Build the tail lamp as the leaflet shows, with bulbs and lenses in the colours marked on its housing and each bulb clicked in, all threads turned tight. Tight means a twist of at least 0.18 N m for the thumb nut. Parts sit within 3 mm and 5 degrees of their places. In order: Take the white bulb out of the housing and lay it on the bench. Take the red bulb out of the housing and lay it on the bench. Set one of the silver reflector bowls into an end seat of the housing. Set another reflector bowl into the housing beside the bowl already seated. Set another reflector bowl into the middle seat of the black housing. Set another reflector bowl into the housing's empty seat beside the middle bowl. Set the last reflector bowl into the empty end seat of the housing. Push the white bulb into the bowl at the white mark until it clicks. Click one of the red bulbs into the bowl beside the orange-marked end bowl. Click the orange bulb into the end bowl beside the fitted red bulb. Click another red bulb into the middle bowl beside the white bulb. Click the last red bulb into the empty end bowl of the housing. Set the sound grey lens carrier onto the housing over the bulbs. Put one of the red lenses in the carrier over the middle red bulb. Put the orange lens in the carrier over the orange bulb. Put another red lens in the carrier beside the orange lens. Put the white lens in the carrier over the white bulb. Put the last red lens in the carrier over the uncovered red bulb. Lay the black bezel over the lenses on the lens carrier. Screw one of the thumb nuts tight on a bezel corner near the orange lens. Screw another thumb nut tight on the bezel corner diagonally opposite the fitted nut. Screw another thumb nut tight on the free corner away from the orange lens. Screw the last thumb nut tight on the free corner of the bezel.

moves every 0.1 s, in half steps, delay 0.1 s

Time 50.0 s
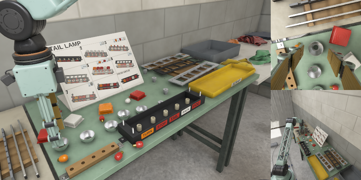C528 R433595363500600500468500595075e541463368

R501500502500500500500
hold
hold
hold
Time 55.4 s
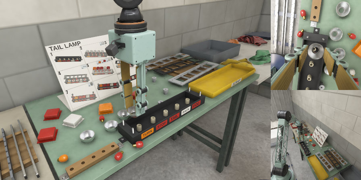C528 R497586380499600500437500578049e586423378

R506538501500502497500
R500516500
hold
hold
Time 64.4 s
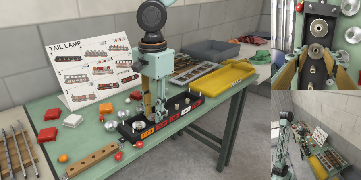C528 R511600391500600500438500578053e585423384

hold
hold
hold
R500496500
R500476500
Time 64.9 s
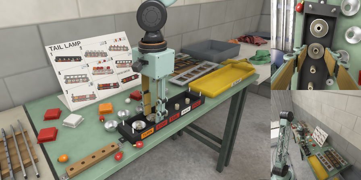C528 R511599391500600500438500578054e585423384

R497452500
R489432498500502500500
R478428497500506500505
R454440492500512500500
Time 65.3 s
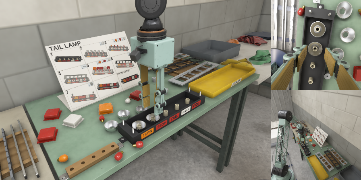C528 R509587391500600500439500580054e592419383

R430456488500518500511
R410480483500522497500
R401494482500524500505
R397506483500526500500
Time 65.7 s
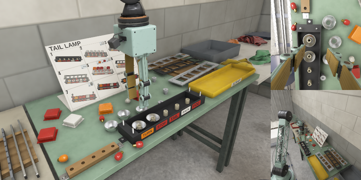C528 R492581388501600500452500587070e585423381

R401512485500526503504
R412536486500522503500
R430560488500516503500
R456570491500510503500
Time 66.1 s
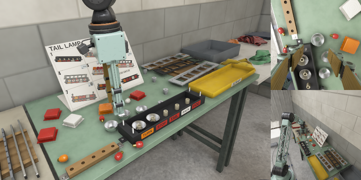C528 R475587385502600500466501594074e569434380

R481560494
R497534500499502506500
R500514500
hold
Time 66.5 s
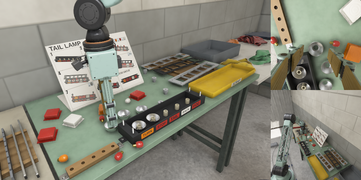C528 R472595384501600500468500595074e565438380

hold
R500516500501500502494
R500528500
R499534498
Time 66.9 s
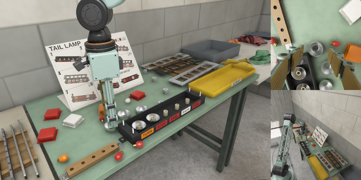C528 R472599384500600500468500595068e564439380

R500528500
R502516499
hold
hold
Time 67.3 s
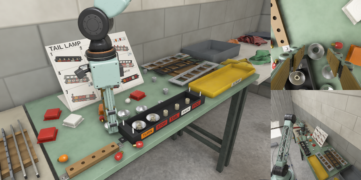C528 R472602384500600500468500595068e562440380

R498498501500500500477
hold
R500500500
hold
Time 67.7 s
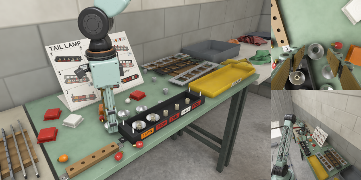C528 R472602384500600500468500595051e562440380

hold
hold
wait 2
R500474500
R500446500
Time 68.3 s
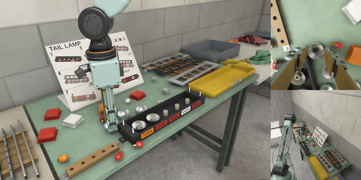C528 R472601384500600500468500595049e563440380

R504420502
R507420502499498498500
R512416503
R515412504499496498500
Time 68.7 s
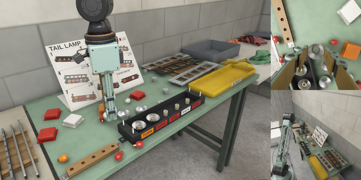C528 R473586384499600500468500595049e572432380

R523414507502496499500
R531416511502494499500
R548422517500490497500
R563430520500488497500
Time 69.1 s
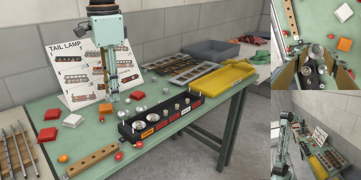C528 R478568386499600500464499593049e584424380

R582452526499486498500
R596472530500482497500
R602490536500480497500
R604502534501480494500
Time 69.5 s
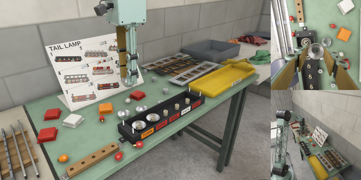C528 R496559392498600500453499588049e602414383

R601520534501482494500
R596540530501482494500
R579566525502484496500
R561586521500488497500
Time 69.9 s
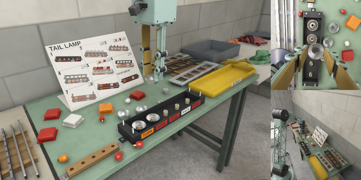C528 R516564399499600500442500581049e612410385

R540600513500492497500
R527602509
R514590505502498499500
R507568502
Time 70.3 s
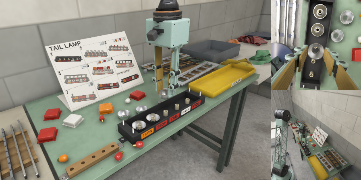C528 R524585402500600499438501578049e602414388

R502536499
hold
R500500500
hold
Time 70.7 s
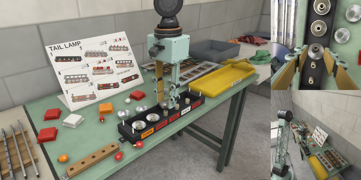C528 R524591402500600500438500578049e599416388

hold
hold
R500508500
R500516500
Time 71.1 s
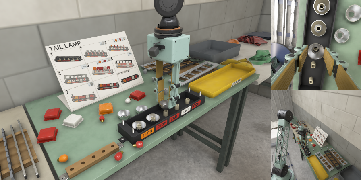C528 R524592402500600500438500578049e598416389

R500520500
R500516500
R500516500
R500518500
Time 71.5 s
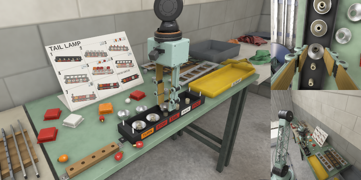C528 R524595402500600500438500578049e595418389

R500520500
R500520500
R500514500
hold
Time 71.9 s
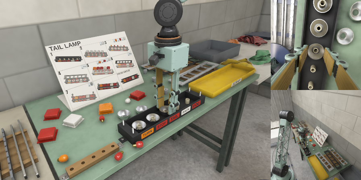C528 R524599402500600500438500578049e592419390

hold
hold
R500500500500500500510
R500500500500500500505
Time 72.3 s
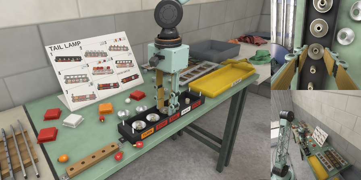C528 R524600402500600500438500578049e593419390

hold
hold
hold
hold
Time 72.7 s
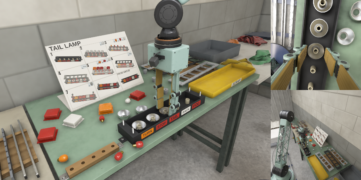C528 R524600402500600500438500578055e593419390

R500496500
R497476500
R492456499500500500503
R467448500
R441458502500500500508
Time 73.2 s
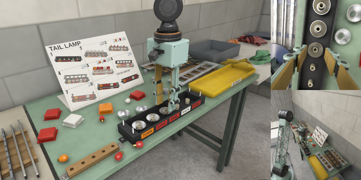C528 R522592402499600500438500578058e597417389

R417474503
R406488501500500500505
R396500501
R398504502500500500505
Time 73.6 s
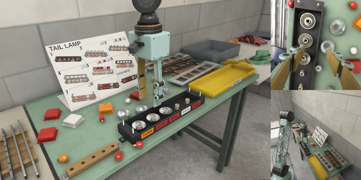C528 R501588402501600500438501578071e587422389

R398510502
R403518501
R430532500
R457540500
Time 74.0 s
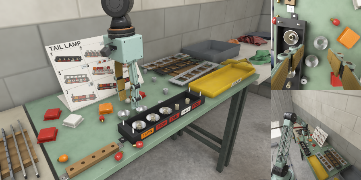C528 R485592402502600500438502578073e573432389

R483530500
hold
hold
hold
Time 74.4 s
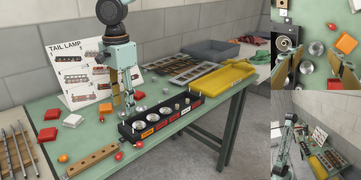C528 R483595402501600500438501578073e571434389

R500514500501500502496
R500526500
R499532498
R500526500
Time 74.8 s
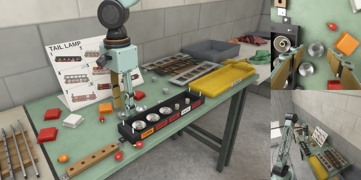C528 R483599402500600500438500578069e569435389

R500516500
hold
hold
R500500500498500501476
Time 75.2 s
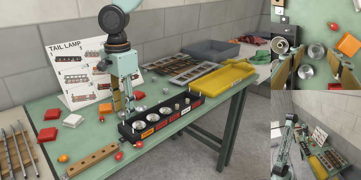C528 R483601402500600500438500578069e568436390

hold
R500500500500500500500
hold
hold
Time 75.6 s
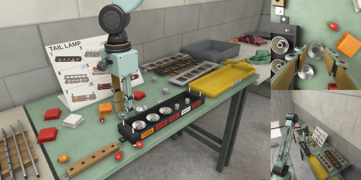C528 R483602402500600500438500578048e568436390

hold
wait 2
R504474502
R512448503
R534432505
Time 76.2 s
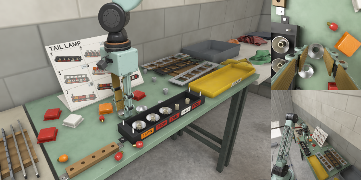C528 R484596402500600500438500578048e571433389

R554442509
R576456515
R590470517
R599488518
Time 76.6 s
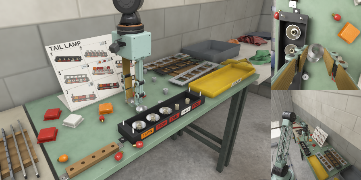C528 R498587405498600500438499578048e586423390

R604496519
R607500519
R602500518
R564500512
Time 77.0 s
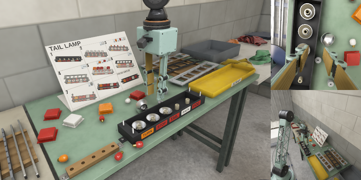C528 R520586409498600500438499578045e600415391

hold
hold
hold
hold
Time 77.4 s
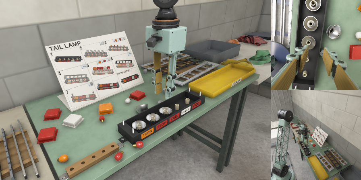C528 R522586409499600500438500578045e601415391

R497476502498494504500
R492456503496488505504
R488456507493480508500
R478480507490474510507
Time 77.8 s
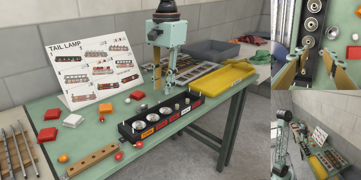C528 R521580410496600498432499573049e606413392

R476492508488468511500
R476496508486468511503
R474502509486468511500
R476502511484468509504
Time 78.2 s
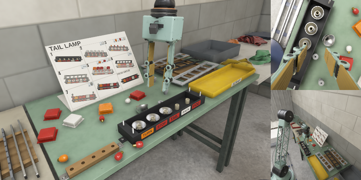C528 R516579412491599487417500555055e605414396

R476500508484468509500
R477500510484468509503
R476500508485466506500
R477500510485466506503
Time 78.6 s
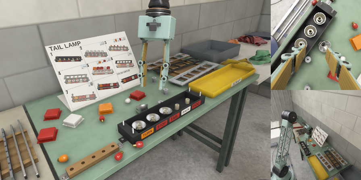C528 R511578413490596474406500534061e600417403

R476502508484468505500
R479500508482468503503
R476502508482468503500
R477502510482468503503
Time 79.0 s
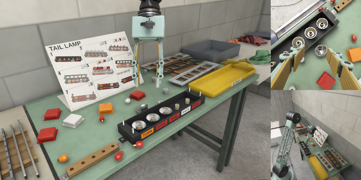C528 R506578415496592462401500511067e592424411

R479502508483468500500
R476506508482468499504
R476520508482468499500
R479536508483470498500
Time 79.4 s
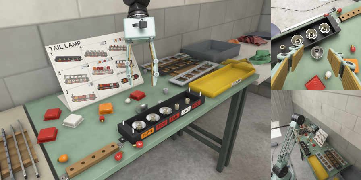C528 R501580417507587451401500487074e580433419

R485550504488478497500
R491554502493488498500
R498538501497496500500
hold
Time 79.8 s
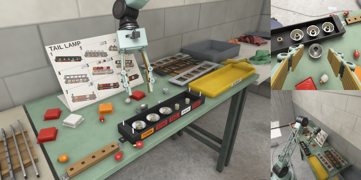C528 R499589418514583447403501475074e569444424

hold
hold
R502516489498500501491
R504530479498500501490
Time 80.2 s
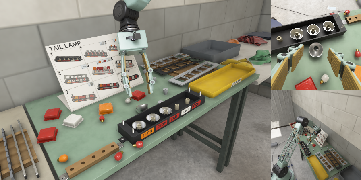C528 R499590417513583446403500476074e569444424

R503534478
R504526482
R504524485
R505522486
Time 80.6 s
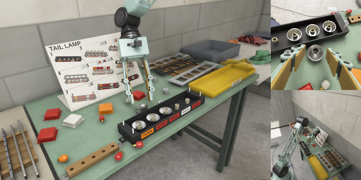C528 R500597413513583446403500476064e567445423

R501512492
R500504497
R500500500
R500500500500500500481
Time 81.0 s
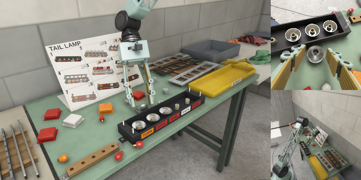C528 R501598412513583446403500476064e567446423

hold
hold
hold
hold
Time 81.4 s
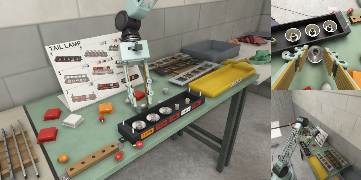C528 R501598412513583446403500476048e566446423

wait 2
R500480500
R503456500500502500500
R510438500504508502500
R517438500508516501500
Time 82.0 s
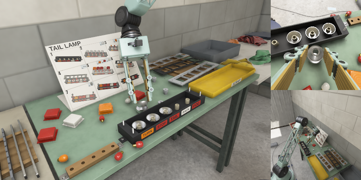C528 R501591412511584447402499478048e571441421

R529456498513524500500
R532480499516530501500
R536496498517534500500
R539498498519534498500
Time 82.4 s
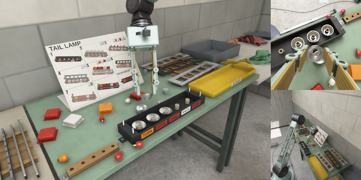C528 R508585412500589454400500499048e585429415

R539500498519534498500
R537500499520534497500
R537498499519534496500
R537498499520534493500
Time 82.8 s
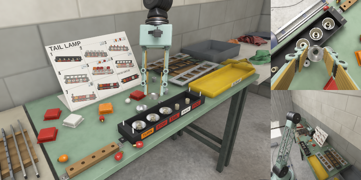C528 R515585411491594467403499524048e597420407

R540500500520534493500
R539500498518534491500
R539500498517534490500
R537500499516534488500
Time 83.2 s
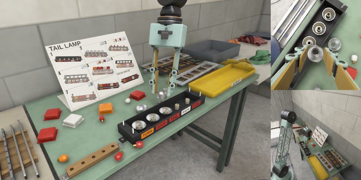C528 R524585411489598481412499548048e606414400

R539500498516534488500
R539500498516534488500
R539502498515534486500
R536506498514534485500
